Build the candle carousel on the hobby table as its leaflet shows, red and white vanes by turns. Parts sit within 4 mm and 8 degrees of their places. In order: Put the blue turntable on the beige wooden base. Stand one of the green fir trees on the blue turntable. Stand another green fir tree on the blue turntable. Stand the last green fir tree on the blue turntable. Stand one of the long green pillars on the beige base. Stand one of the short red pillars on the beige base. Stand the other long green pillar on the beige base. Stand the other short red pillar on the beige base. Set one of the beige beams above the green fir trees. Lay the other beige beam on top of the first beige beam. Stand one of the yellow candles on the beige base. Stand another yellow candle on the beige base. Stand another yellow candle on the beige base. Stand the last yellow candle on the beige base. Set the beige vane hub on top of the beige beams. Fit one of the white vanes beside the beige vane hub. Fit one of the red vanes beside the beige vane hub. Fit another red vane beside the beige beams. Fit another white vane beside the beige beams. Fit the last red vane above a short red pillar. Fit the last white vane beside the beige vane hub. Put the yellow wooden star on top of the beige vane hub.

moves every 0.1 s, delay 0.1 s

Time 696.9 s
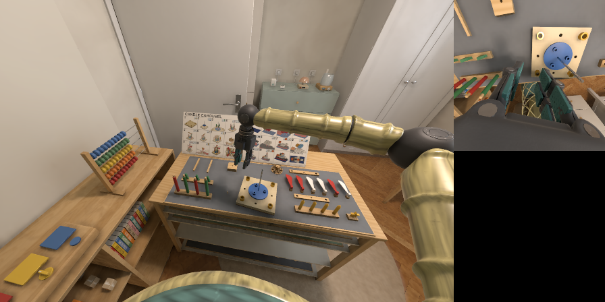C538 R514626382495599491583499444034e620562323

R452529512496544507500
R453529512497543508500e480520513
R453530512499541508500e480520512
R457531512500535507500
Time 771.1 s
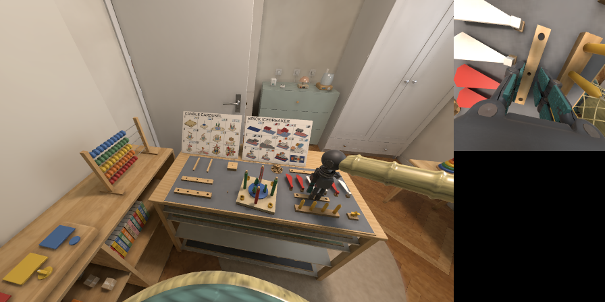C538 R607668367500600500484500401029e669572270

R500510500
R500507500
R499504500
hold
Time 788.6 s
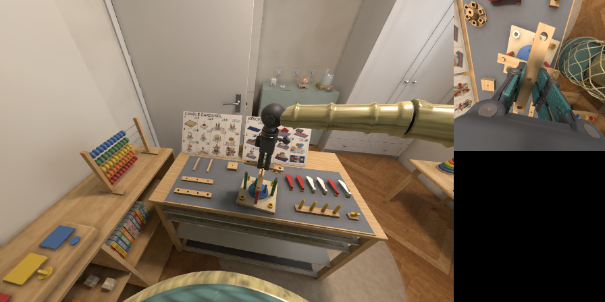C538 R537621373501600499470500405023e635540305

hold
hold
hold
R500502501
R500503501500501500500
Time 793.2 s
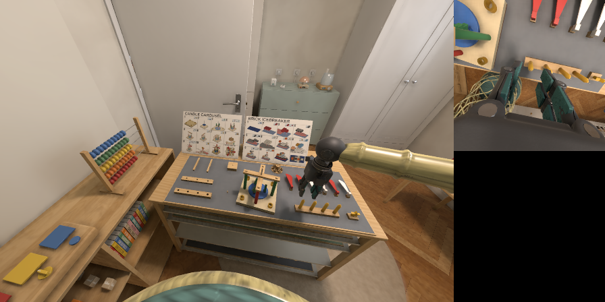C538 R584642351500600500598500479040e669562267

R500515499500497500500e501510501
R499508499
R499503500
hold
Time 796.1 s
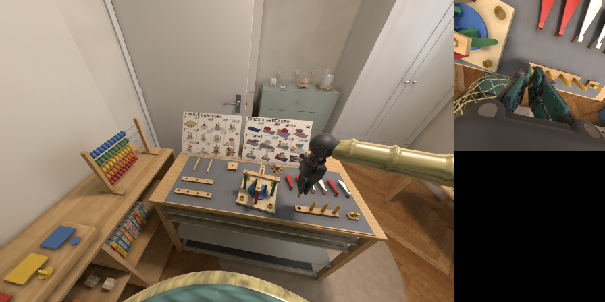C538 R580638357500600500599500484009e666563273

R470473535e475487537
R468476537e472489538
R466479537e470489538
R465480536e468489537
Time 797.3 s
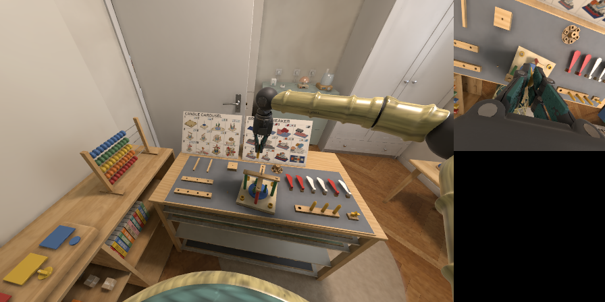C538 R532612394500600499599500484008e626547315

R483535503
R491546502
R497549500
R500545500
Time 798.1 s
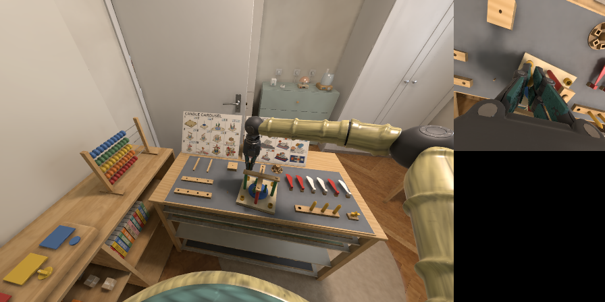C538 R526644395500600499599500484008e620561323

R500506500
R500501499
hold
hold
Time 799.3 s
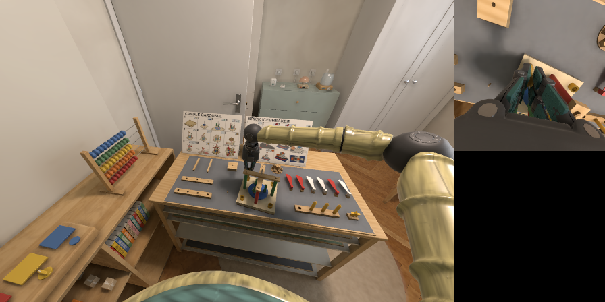C538 R526652395501600499599499484008e619566324

R500507499
R500507500
R500504500
hold
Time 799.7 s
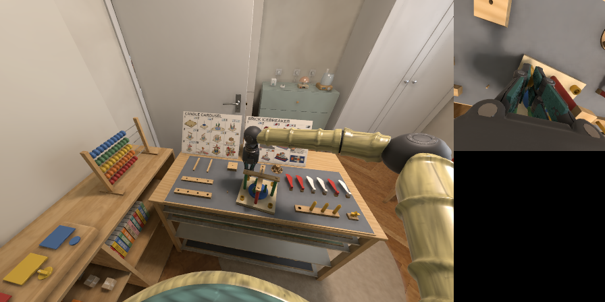C538 R526655395501600500599499484008e619567325

hold
R500502500500500500514
hold
hold
hold
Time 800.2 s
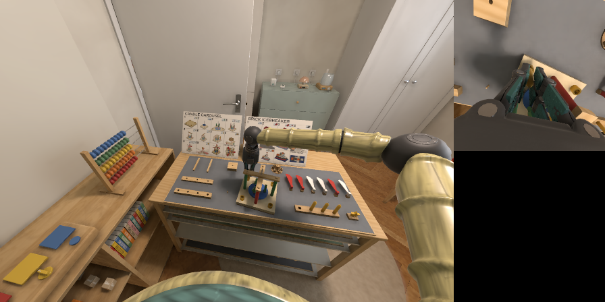C538 R526655395501600500599499484020e619567325

R500493500
R500483500
R500470499
R501458499
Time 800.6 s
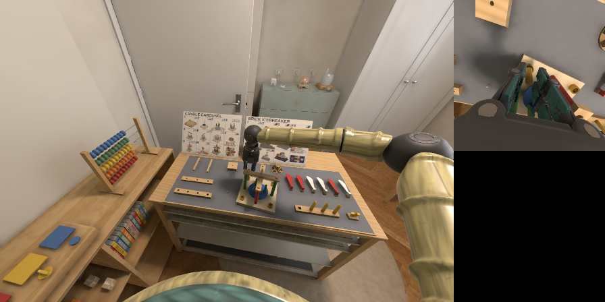C538 R526652395501600500599499484023e619566324

R507453498
R515456497
R528467495499500500517
R539481493
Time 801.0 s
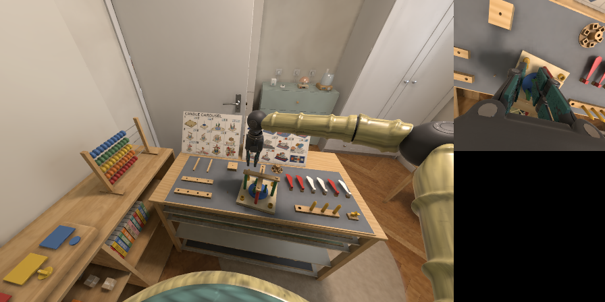C538 R530634394501600500599499484023e623556320

R547493488e535501473
R549501482500500500500e538505469
R549504476e539504465
R546504472e537502463
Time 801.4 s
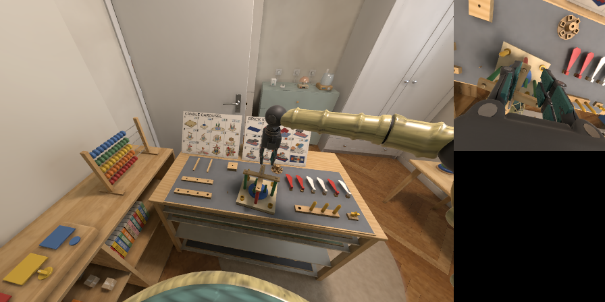C538 R548629389500600500599500484040e637555309

R544503468e536503461
R542504466e535505459
R541504464500500500500
R540505463
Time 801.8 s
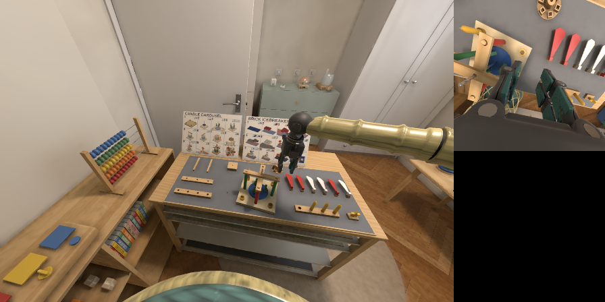C538 R568631376500600500599500484040e653556291

R539506463
R538509463
R536514465
R532519469e520517461
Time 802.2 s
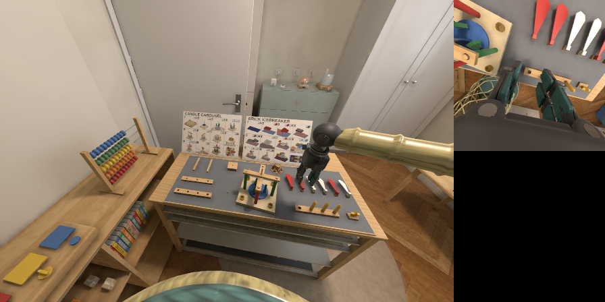C538 R586633360500600501599500484040e666559271

R525523476e515517470
R516526484
R508523492
R502517497
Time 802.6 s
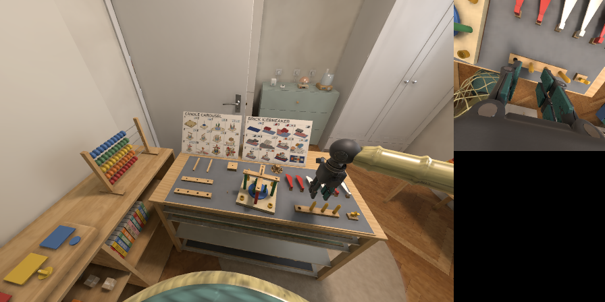C538 R597643349500600500599500484040e673566257

R500510500
R500504500
hold
hold
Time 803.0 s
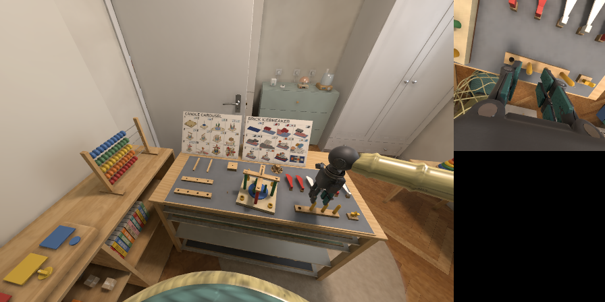C538 R598649348500600500599500484040e673567257

hold
R499507501500500500487
R499514501
R499519500
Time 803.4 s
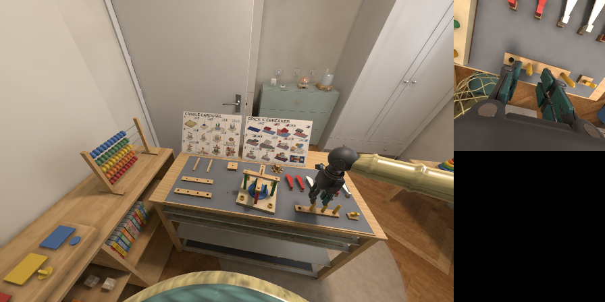C538 R598651348500600500599500484033e673568257

R499519500
R499518500
R499514500
R500509500
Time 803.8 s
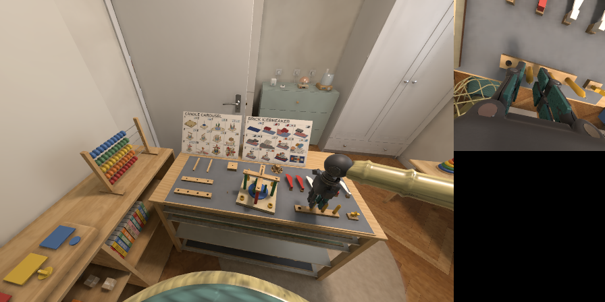C538 R597659348500600500599500484027e673570259

R500505500
hold
R499501500
R499500500500500500481
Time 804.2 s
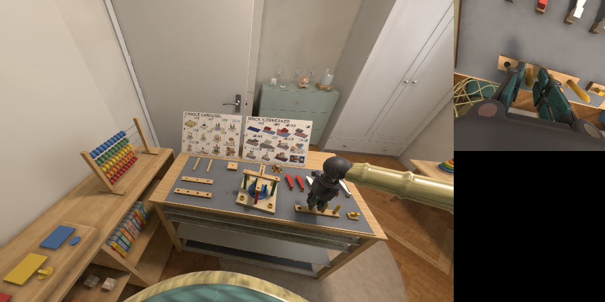C538 R598661348500600500599500484027e673571260

hold
hold
hold
R500498500
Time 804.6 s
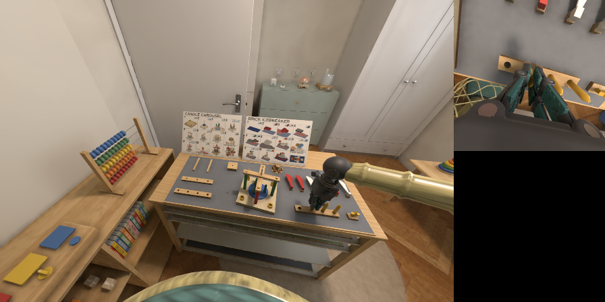C538 R597661348500600500599500484008e673571260

R500493500
R499485500e501499497
R497473500
R493463500
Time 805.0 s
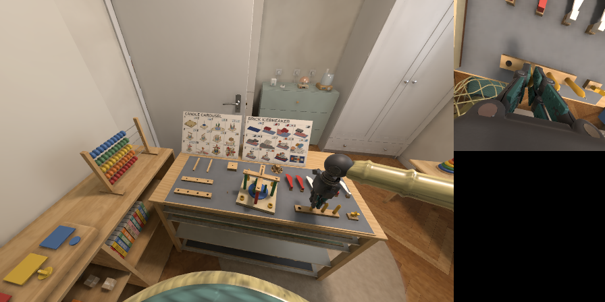C538 R597656348500600500599500484008e673571259

R482457503
R471457505
R463462507
R457468507e484483530
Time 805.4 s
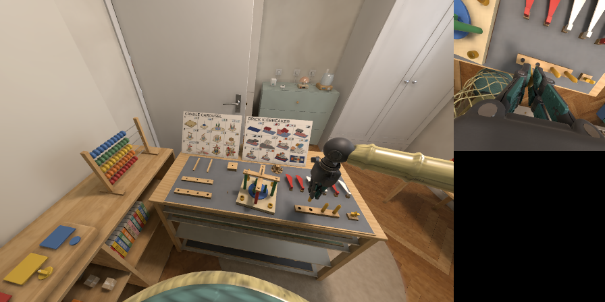C538 R589638350500600500599500484008e671563262

R453474507e481485534
R451477508e478484536
R450480508e476485537
R450481508
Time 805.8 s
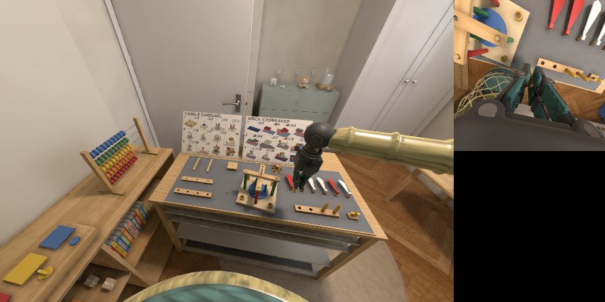C538 R568627353500600500599500484008e663555276

R450482508
R449482509
R449483509
R449485508
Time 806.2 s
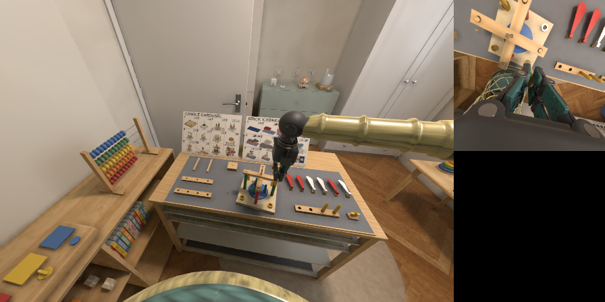C538 R546619357501600500599499484008e650548292

R449489508e464491534
R449494508e464495533
R455504508
R463513506
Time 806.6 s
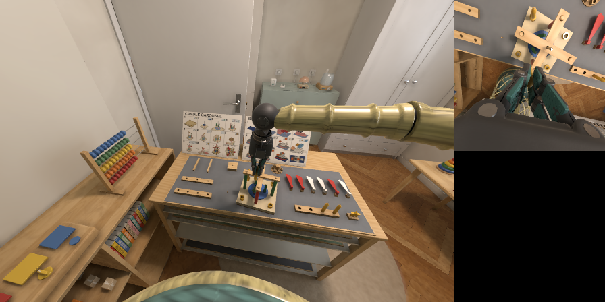C538 R524615360501600500599499484008e634543307

R476527504
R487538502
R495545501
R499544500
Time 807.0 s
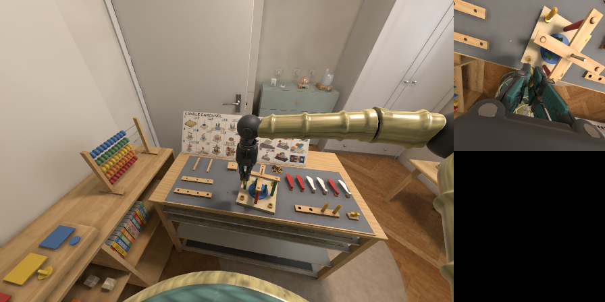C538 R515628362501600500599499484008e625547316

R500538500500500500500
R500530500e499519506
R500522500
R500514499
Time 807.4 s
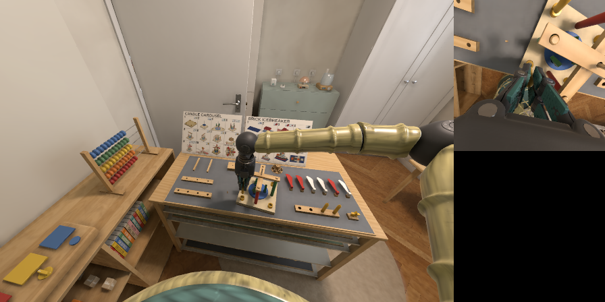C538 R515644362501600499599499484008e624555319

R500506499
hold
hold
hold
hold
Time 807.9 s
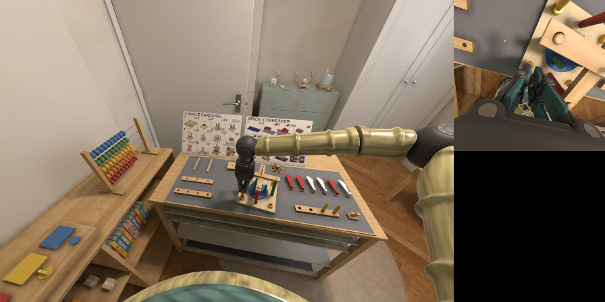C538 R515647361501600500599499484008e624558320

R500500500
hold
R501500500
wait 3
R499503500
R499506500
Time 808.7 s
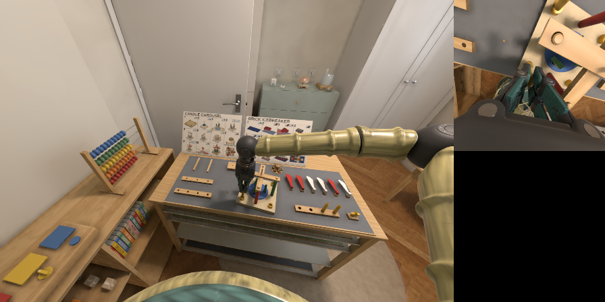C538 R515647362501600500599499484008e624558320

R500509500
R500509500
R500509500
R499507500
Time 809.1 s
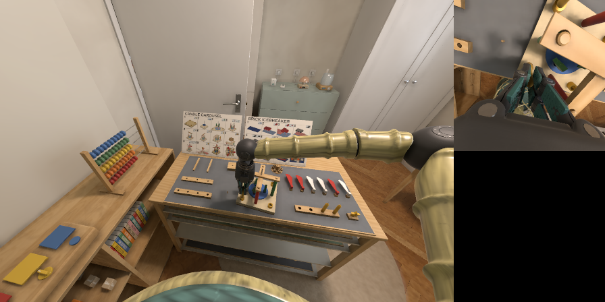C538 R515651362501600500599499484008e624559320

R499508500
R500511500
R500514499
R500516499499499501500
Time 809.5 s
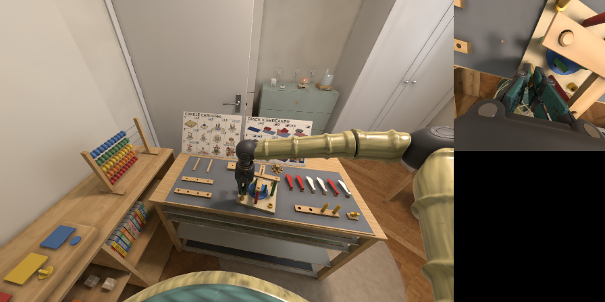C538 R515651362501600500599499484009e623560321

R501516500
hold
R500512500
hold
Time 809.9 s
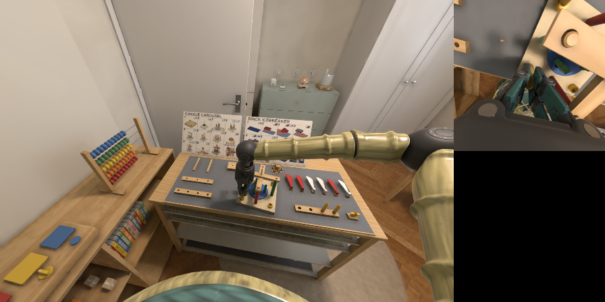C538 R515652362500600499599499485009e623561321

R500510500
R500505500
R500492500
R500488499
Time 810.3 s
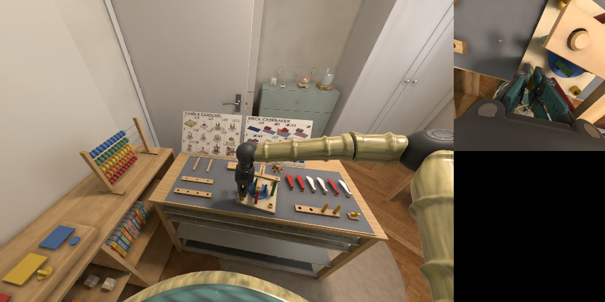C538 R515655361500600499599500484009e623562321

R500490499
R500490500
R500490500
R499489500
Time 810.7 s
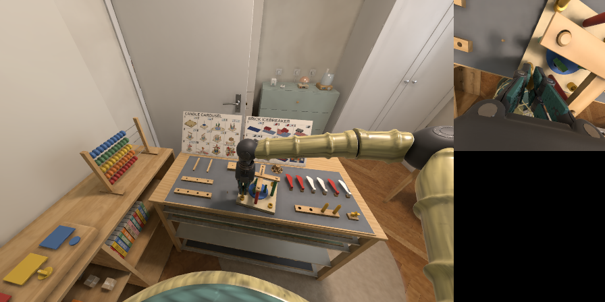C538 R515650361500600499599500484008e624559320

R499491500
R500495500
hold
R500500500
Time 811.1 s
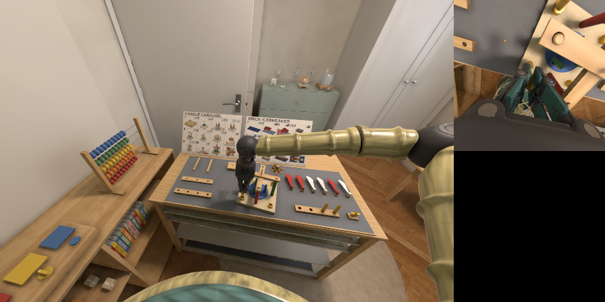C538 R515647361500600499599500484008e624557319

hold
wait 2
R500493500501501499500
R500486500e501495498
R499485499501500499500e501494498
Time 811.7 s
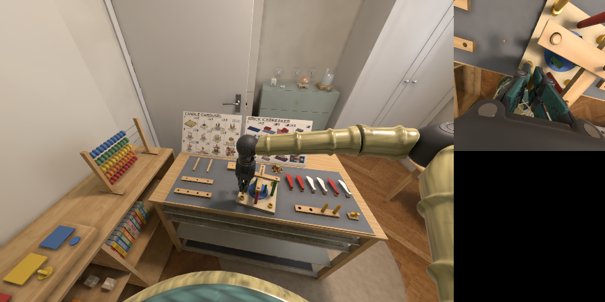C538 R515645361501600500599499484008e624556319

R499490499502500499500
R499498500
R499505500
hold
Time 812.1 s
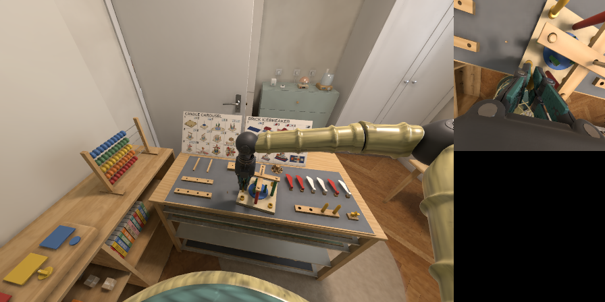C538 R515642361502600502599499484008e624554319

R500502501
hold
hold
R500493500
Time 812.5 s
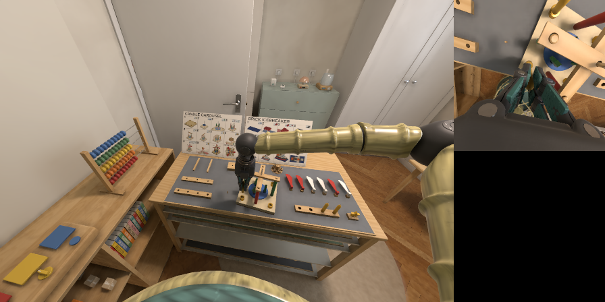C538 R515643361501600502599499484008e624555319

R500486499
R499485499502500499500
R499489498
R499497499501499499500
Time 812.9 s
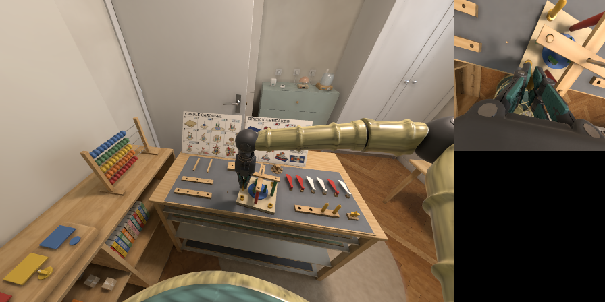C538 R515638361502600503599498484008e624552318

R499504500
R499506500500500500500
hold
hold
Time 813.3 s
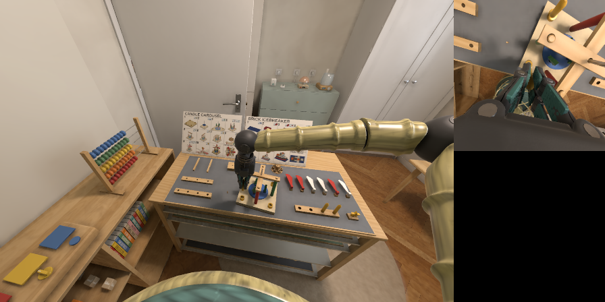C538 R515639361503600504599498484008e623552318

hold
R500497500
hold
R501506501499500500500
R501516501497500501500
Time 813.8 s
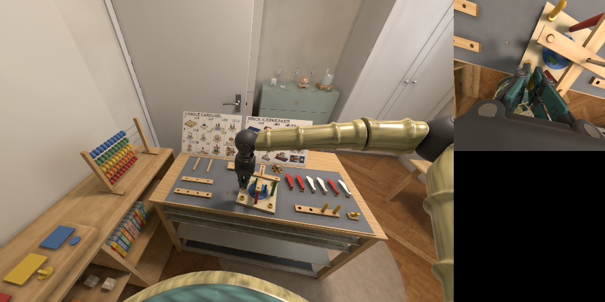C538 R515638361503600504599498484008e623551318

R500521501497500501500
R500521501497500501500
R500516500
R500510500
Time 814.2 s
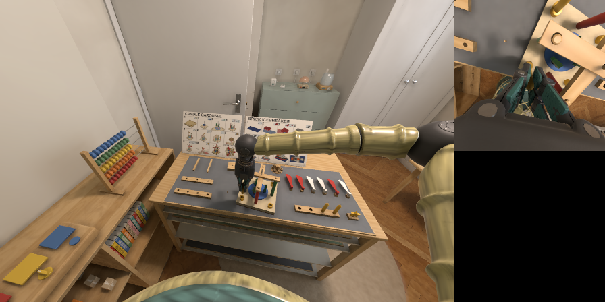C538 R515646362501600500599499484008e623557320

R500505500
hold
hold
hold
R499503499
